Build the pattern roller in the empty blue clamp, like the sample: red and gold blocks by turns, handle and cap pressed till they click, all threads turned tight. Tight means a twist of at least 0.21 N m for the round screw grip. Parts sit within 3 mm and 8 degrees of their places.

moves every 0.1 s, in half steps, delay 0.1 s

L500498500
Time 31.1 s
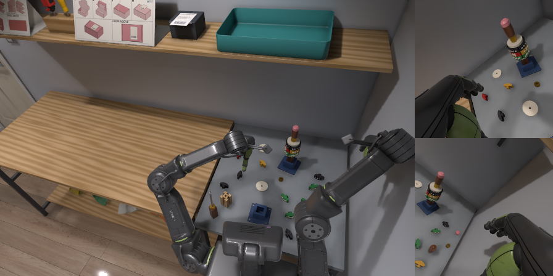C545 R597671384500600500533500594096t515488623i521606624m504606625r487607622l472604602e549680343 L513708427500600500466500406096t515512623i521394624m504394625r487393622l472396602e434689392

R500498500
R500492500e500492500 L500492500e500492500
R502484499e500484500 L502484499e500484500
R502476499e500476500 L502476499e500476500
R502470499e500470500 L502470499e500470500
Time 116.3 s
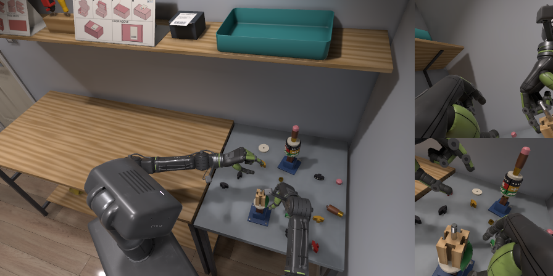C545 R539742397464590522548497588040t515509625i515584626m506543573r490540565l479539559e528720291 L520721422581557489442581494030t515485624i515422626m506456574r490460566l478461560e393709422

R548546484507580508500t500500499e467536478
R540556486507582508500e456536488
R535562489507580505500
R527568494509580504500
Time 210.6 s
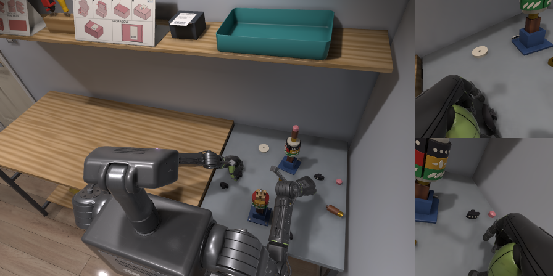C545 R570760419508597523589483543036t515512624i515582625m506544574r490540566l479539560e523737325 L504773453532593481452499412039t515490625i515416626m506456573r490460565l479461559e408698420

R497496499 Li500501500m500500501r500500501l500500501
Lr499500500l500500501
Lm499500500l500499500
Lt500497500i500502500m500500501r500500501l500500501
Lt500499500i500501500m501500500r501500500l501500500
Li500501500m500500499r500500499l500500499
Lt500496500i500505500m500500501r500499500l501500500
Lm500500501r500500501l500500501
Li500505500m500500501r500500501l500500501
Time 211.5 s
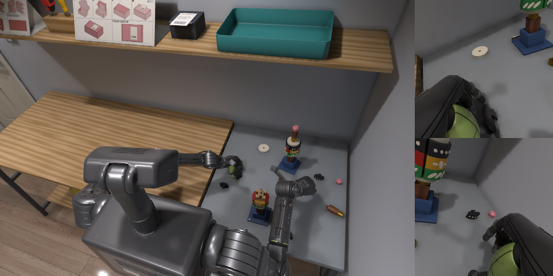C545 R570760419508597523589483543036t515512624i515582625m506544574r490540566l479539560e523737325 L504773453532593481452499412032t515486625i515422626m506457574r490460566l479461559e408698420

Lt500496500i500506500
Lt500496500i500506500
Lt500496500i500506500
Lt500499499i500502499m500500499l500500499
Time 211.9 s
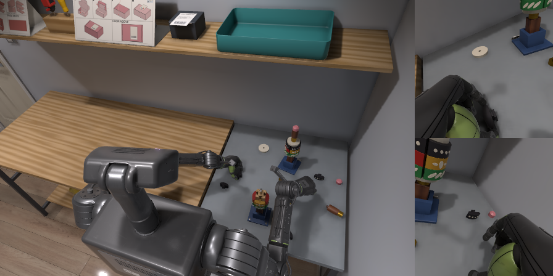C545 R570760419508597523589483543036t515512624i515582625m506544574r490540566l479539560e523737325 L504772453532593481452499412027t515484625i515427626m506457574r490460566l479461560e408698420

Lr500500499
Lm500500499
Lt500499500i500501500m500500499r500500499
Lr500500499l501500499
hold
Lt500498500
hold
hold
Li500502500
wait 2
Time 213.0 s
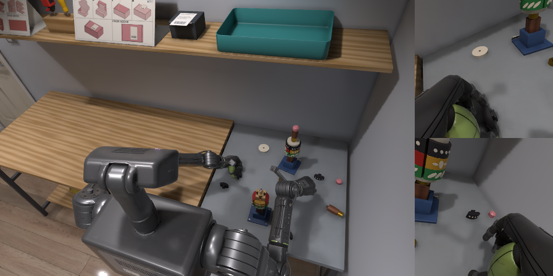C545 R570760419508597523589483543036t515512624i515582625m506544574r490540566l479539560e523737325 L504773453532593481452499412028t515484624i515426625m506457573r490460565l479461558e408698420

L499492494
L501476486
L505454472
L508432449e483476514
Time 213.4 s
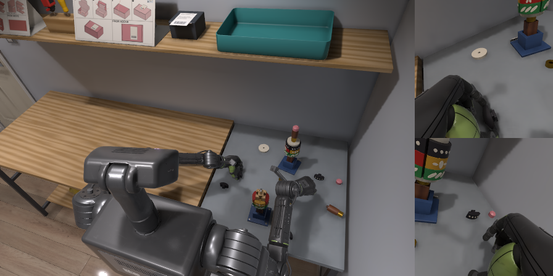C545 R570760419508597523589483543036t515512624i515582625m506544574r490540566l479539560e523737325 L504768450532593481452499412028t515484624i515426626m506457573r490460565l479461558e406697421

L510418430500498500500e486472515
L511412418500494500500e491474512
L512410412500492500500t500499500e505478509
L515412409500488500500e519478505
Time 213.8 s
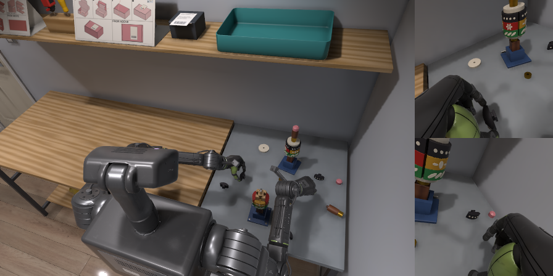C545 R570760419508597523589483543036t515512624i515582625m506544574r490540566l479539560e523737325 L507750434533593483456500410028t515485624i515426626m506457573r490460565l479461558e404691424

L518414407498486501500
L520416406498484501500
L523420406500482500500
L524428408500482500500e574478485
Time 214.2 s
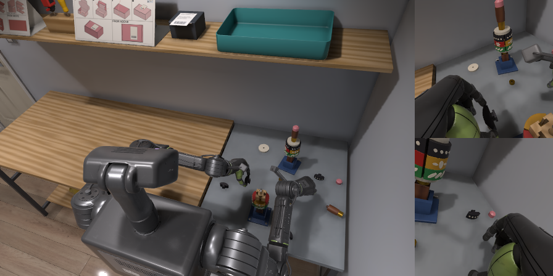C545 R570760419508597523589483543036t515512624i515582625m506544574r490540566l479539560e523736325 L512732415535593488467500406028t515485624i515426626m506457573r490460565l479461558e413688423

L522442418498484501500
L518470439498490501500
L511492464
L504500484
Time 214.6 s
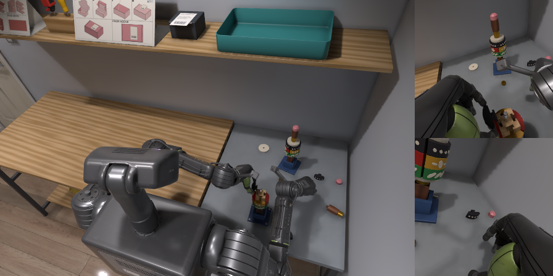C545 R570760419508597523589483543036t515512624i515582625m506544574r490540566l479539560e523736325 L516724402536593490475500403028t515485624i515426626m506457573r490460565l479461558e425685420

L500498496500500500500
hold
hold
L496504500499500498500
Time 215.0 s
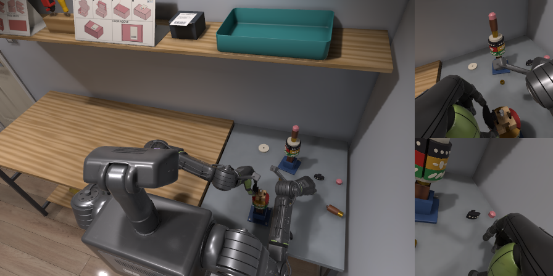C545 R570760419508597523589483543036t515512624i515582625m506544574r490540566l479539560e523736325 L516724401535593490475499403028t515485624i515426626m506457573r490460565l479461558e425686419

L494510501498500497500
L496512500
L497506499
L497504499
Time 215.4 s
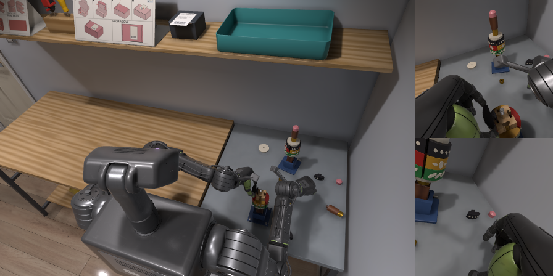C545 R570760419508597523589483543036t515512624i515582625m506544574r490540566l479539560e523736325 L516727402537592489475499403028t515485624i515426626m506457573r490460565l479461558e424687419

L497504499
hold
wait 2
L496500498
hold
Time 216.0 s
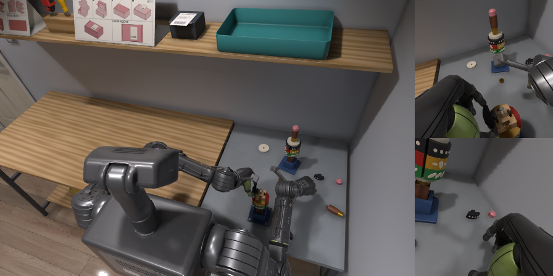C545 R570760419508597523589483543036t515512624i515582625m506544574r490540566l479539560e523736325 L516727402537592489475499403028t515485624i515426626m506457573r490460565l479461558e424688419

L499502498
L499502498
L497506499
L496508498
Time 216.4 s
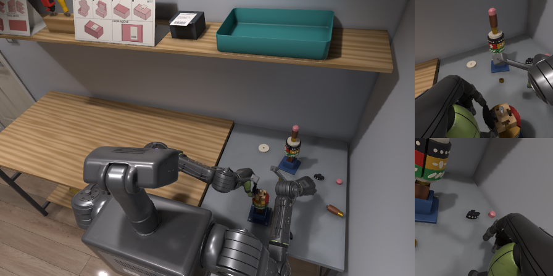C545 R570760419508597523589483543036t515512624i515582625m506544574r490540566l479539560e523736325 L516728402537592489475499403028t515485624i515426626m506457573r490460565l479461558e424688419

L497512499499500498500
L497514499
L497516499501500497500
L497516499e497504499
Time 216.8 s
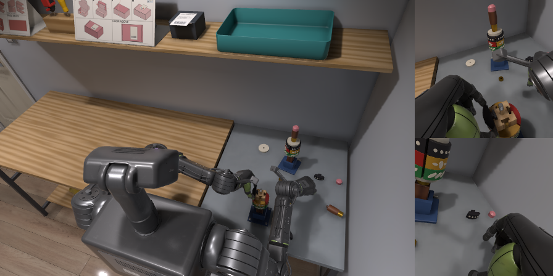C545 R570760419508597523589483543036t515512624i515582625m506544574r490540566l479539560e523736325 L516732402537592489475499403028t515485624i515426626m506457573r490460565l479461558e423691418

hold
hold
hold
Re519496494
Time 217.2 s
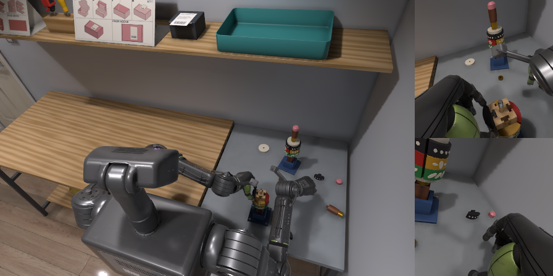C545 R570760419508597523589483543036t515512624i515582625m506544574r490540566l479539560e523736325 L516734402538592489475499403028t515485624i515426626m506457573r490460565l479461558e423691419

Re550484483
Re570472478 L498498497
Re576462480
Re573458483
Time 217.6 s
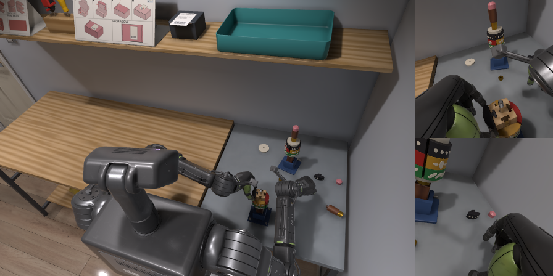C545 R570760419508597523589483543036t515512624i515582625m506544574r490540566l479539560e536731321 L516733401538592489475499403028t515485624i515426626m506457573r490460565l479461558e423691419

Re568454491
Re564452496
Re562450499
R496498498e557448502 L497498499
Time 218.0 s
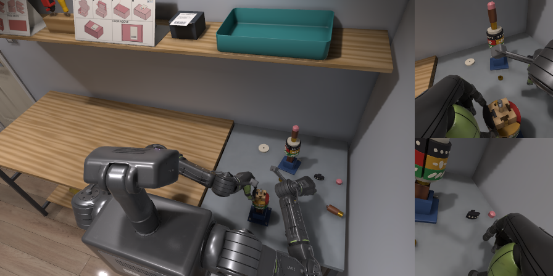C545 R570760419508597523589483543036t515512624i515582625m506544574r490540566l479539560e550721320 L516734401538592489475499403028t515485624i515426626m506457573r490460565l479461558e423691419

Re551448505
Re544448509
Re539448512
Re536448514
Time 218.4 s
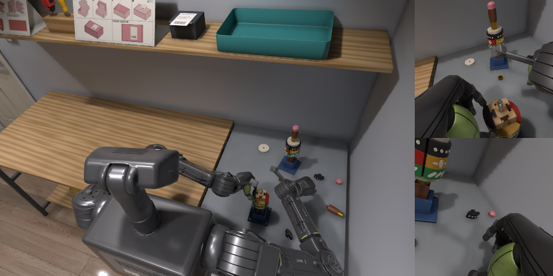C545 R570760419508597523589483542036t515512624i515582625m506544574r490540566l479539560e560710322 L516733401538592489475499403028t515485624i515426626m506457573r490460565l479461558e423691419

Re532450516
Re528452516
R499496498e524454518
Re521454520
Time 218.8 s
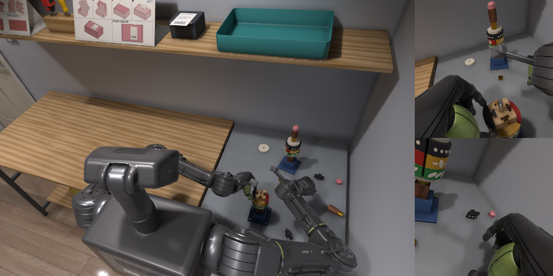C545 R570760419508597523589483542036t515512624i515582625m506544574r490540566l479539560e566699325 L516734401538592489475499403028t515485624i515426626m506457573r490460565l479461558e423691419

Re518456520
Re515458522
Re513458523
Re511458524
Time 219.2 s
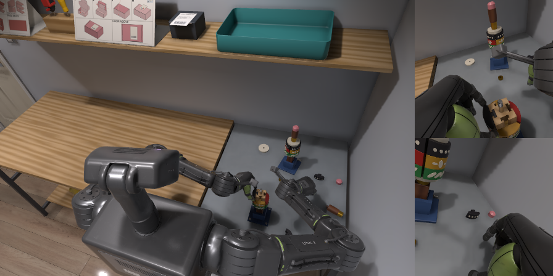C545 R570760419508597523589483543036t515512624i515582625m506544574r490540566l479539560e569690329 L516734401538592489475499403028t515485624i515426626m506457573r490460565l479461558e423691419

Re508460526
Re506460527
R497498499e504464523
Re501482513
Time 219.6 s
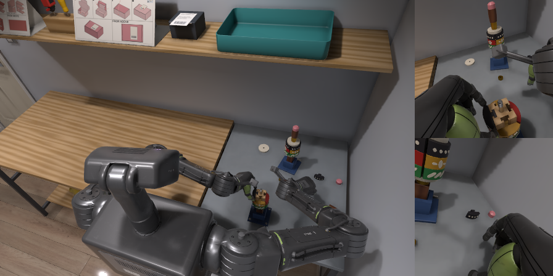C545 R570760419508597523589483543036t515512624i515582625m506544574r490540566l479539560e571681334 L516734401538592489475499403028t515485624i515426626m506457573r490460565l479461558e423691419

hold
R498498497
hold
hold
Rt500497500i500503500 Lt500499500i500501500
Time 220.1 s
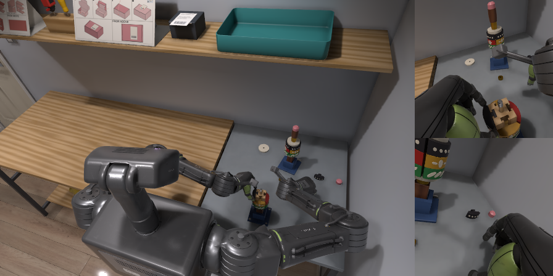C545 R570760419508597523589483543036t515512624i515582625m506544574r490540566l479539560e571681335 L516734401538592489475499403028t515485624i515426626m506457573r490460565l479461558e423691419

Lt501500500i500501500
L497496499t500502500i500498500
R500498500500502500500 L494496501500502500500t500505500i500495500
R510500510504510502500 L477492504500504500500t500505500i500495500
R525500523508520507500 L458490510500510500500t500501500i500494500m500500501r500500501l500500501
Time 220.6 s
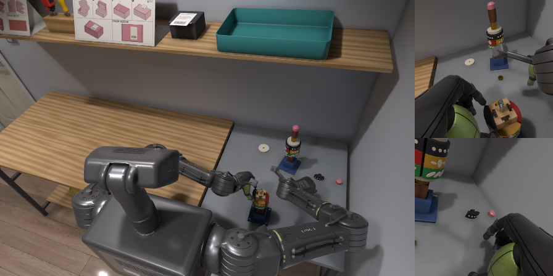C545 R572760420508597524590483540040t515510624i515584625m506544574r490540566l479539560e570681336 L514733402538592489473499404034t515489624i515422626m506457573r490460565l479461558e421690420

R545504539514536513500 L428496523499530498500e404484537
R563506549521552516500 L402502533499550498500i500498500m500500501e356470543
R571508556527562515500 L386508542500564500500e332460532
R569508557530566513500 L384514543500568500500e337452513
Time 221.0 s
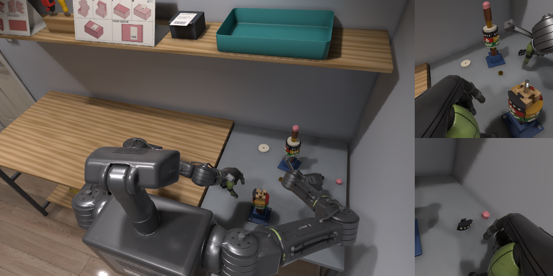C545 R584762431508593535599491504040t515510624i515585625m506544574r490540566l479539560e566686344 L495734408532592477444499417035t515488624i515419626m506457574r490460565l479461559e393685427

R559512551530560508500 L395518542497562499500e367444500
R548512544527554503500 L409518538497554499500l500500501e406432496
R535514533522544501500 L423516535499546498500e436422497
R521510520513526499500 L436512532499538498500
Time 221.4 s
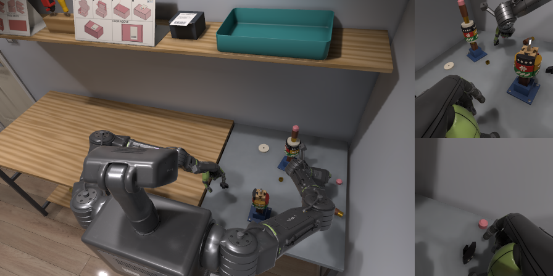C545 R596765441520586547593499463040t515510624i515585625m506544574r490540566l479539560e555693358 L475738416520591464415498447035t515488624i515419626m506457574r490460566l479461560e371671426

R510510510506512499500 L445512529500530500500
R506510506503508498500 L450512526502528499500e472498491
R503508505503506498500 L448514525500530500500e460544482
R501502502 L435518531500536500500e455574473
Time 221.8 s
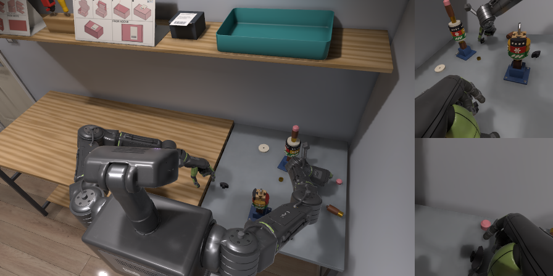C545 R598768443524584549590500456040t515510624i515585625m506544574r490540566l479539560e550695363 L462742423511591460405498470035t515488624i515419626m506457574r490460566l479461560e364670424

R500498500 L419524539500544500500e464570472
L408528545499548498500
L404530550499550498500
L400536555500550500500
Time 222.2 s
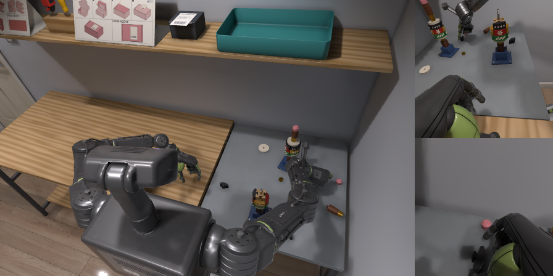C545 R598768444524584549590500456040t515510624i515585625m506544574r490540566l479539560e549696363 L444747432500590457400500500035t515488624i515419626m506457574r490460566l479461560e358681419

L400540555500548500500
L402540554500542500500e535516512
L409540550501534502500e537512513
L424534544501522502500e535514510
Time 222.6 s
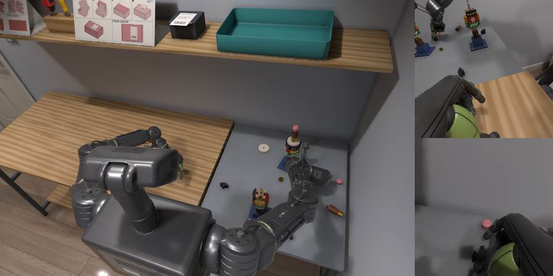C545 R598768444524584549590500456040t515510624i515585625m506544574r490540566l479539560e549696363 L423756444488590458405501530035t515488624i515419626m506457574r490460566l479461560e363685421

L445526529501510502500
L469516515
L487506505
L497500499
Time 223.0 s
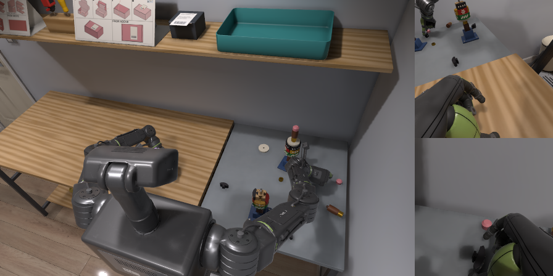C545 R598768444524584549590500456040t515510624i515585625m506544574r490540566l479539560e549696363 L414760449486590459406501534035t515488624i515419626m506457574r490460566l479461560e366687421

hold
hold
hold
hold
R500496496 L502496496
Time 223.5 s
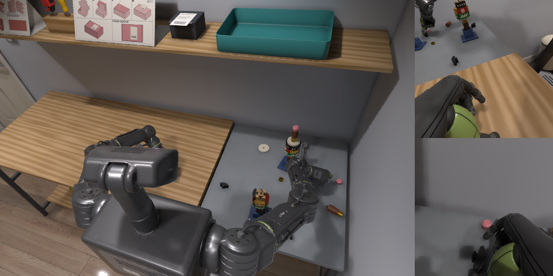C545 R598768444524584549590500456040t515510624i515585625m506544574r490540566l479539560e549696363 L415760449486590459406500534035t515488624i515419626m506457574r490460566l479461560e366687421

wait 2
R498498497
hold
Rt500501500i500498500
R499506498501500502500t500503500m500500499r500500499l500500499
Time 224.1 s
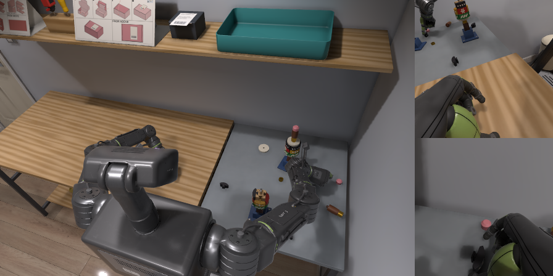C545 R598768443524584549590500456040t515510624i515584625m506544574r490540566l479539560e550696363 L415760449486590459406500534035t515488624i515419626m506457574r490460566l479461560e366687421

R499516498i500497500m499500500r500501500l500500499
R497518499m500500499
R499512498t500500501m500500501r500500501l500500501
R498504497t500501500i500498500m500500499r500500499l501500500
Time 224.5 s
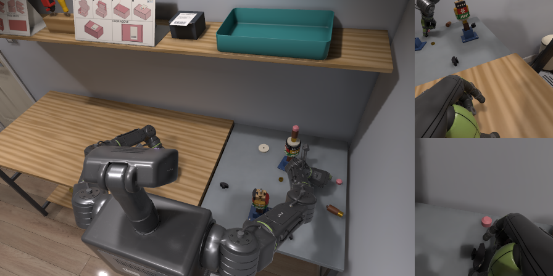C545 R598771444523584549590500456036t515512624i515582625m506544574r490541566l479539559e547698364 L415760449486590459406500534035t515488624i515419626m506457574r490460566l479461560e366687421

Ri500499500m500500501r500499500l500500501
hold
Rr500500501
Rt500505500i500495500
hold
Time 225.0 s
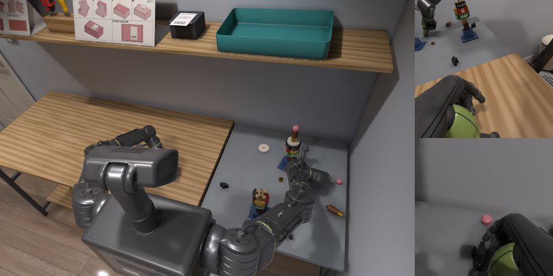C545 R598772444524584549590500456034t515513624i515580625m506544575r490540566l478539560e547698364 L415760449486590459406500534035t515488624i515419626m506457574r490460566l479461560e366687421

Ri500495500
Rt500504500i500496500
Rt500499500i500500501
Rt500499500m500500499r500500499l500500499
